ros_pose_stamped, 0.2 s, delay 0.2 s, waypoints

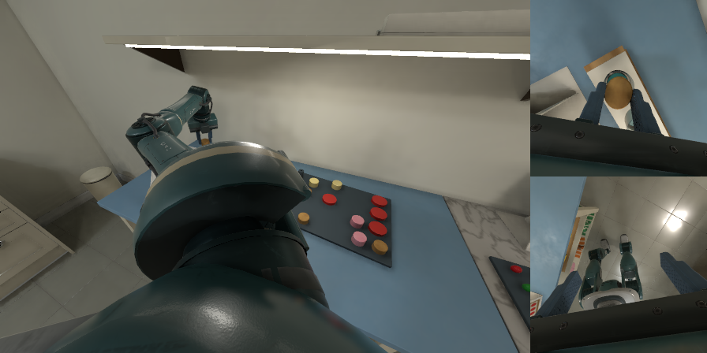R 327 -131 403, 0 0 -100, 0 -100 0, 110. L -28 847 203, -10 29 -95, 97 23 -3, 35. Base. Head 75 39. Camera 51 83 570, 20 76 -62, 97 -25 0
right_pose: {position: {x: 0.3270, y: -0.1306, z: 0.4034}, orientation: {x: -1.000, y: 0.000, z: 0.000, w: 0.001}}
right_gripper: {position: 0.1100}
left_pose: {position: {x: -0.0285, y: 0.8470, z: 0.2032}, orientation: {x: -0.617, y: -0.772, z: -0.084, w: 0.132}}
left_gripper: {position: 0.0348}
base: {forward: 0.0000, left: 0.0000, turn_left: 0.000}
head: {pan: 1.316, tilt: 0.674}

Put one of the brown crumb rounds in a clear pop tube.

left_pose: {position: {x: -0.0282, y: 0.8496, z: 0.1944}, orientation: {x: -0.617, y: -0.771, z: -0.084, w: 0.132}}
left_gripper: {position: 0.0335}
base: {forward: 0.0001, left: 0.0001, turn_left: 0.000}
head: {pan: 1.314, tilt: 0.674}
